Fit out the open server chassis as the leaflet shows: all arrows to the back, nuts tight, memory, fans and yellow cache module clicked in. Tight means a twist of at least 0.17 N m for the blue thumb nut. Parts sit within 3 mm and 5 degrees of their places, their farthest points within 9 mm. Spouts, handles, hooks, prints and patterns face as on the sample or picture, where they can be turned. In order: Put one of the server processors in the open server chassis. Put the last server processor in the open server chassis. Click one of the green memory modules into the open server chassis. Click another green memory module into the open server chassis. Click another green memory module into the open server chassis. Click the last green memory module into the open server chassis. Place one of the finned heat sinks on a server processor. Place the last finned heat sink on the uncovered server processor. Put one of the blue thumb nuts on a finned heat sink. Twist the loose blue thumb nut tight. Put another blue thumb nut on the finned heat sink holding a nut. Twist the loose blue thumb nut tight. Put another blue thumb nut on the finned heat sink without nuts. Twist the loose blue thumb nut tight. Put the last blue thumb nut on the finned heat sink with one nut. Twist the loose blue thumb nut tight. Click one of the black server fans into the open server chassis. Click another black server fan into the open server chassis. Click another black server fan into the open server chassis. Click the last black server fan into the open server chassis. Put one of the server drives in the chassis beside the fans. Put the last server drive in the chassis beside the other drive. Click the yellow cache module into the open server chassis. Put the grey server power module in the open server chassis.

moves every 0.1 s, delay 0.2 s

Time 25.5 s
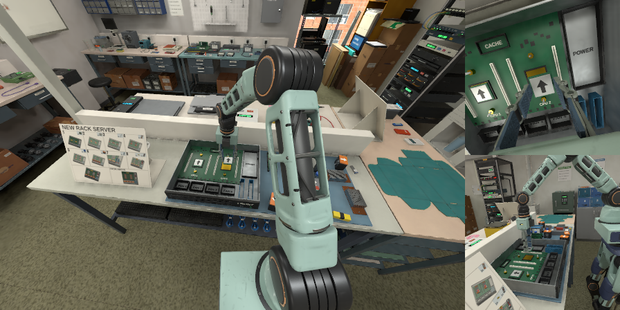C547 R495649384500600499599500487048e525524321 E499547

R499511501
R500505500
hold
hold
hold
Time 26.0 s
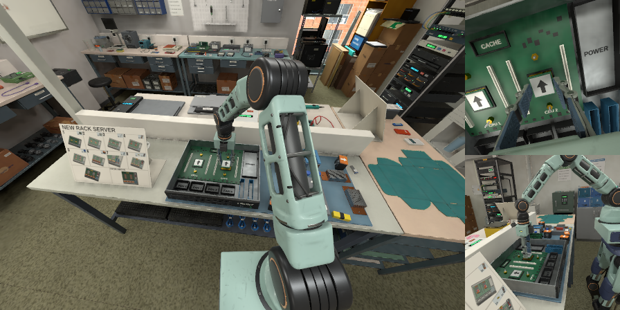C547 R494656384500600500599500486048e522529325 E499547

hold
R501504500
R501507500
R501508500
R500507499
hold
R500502500
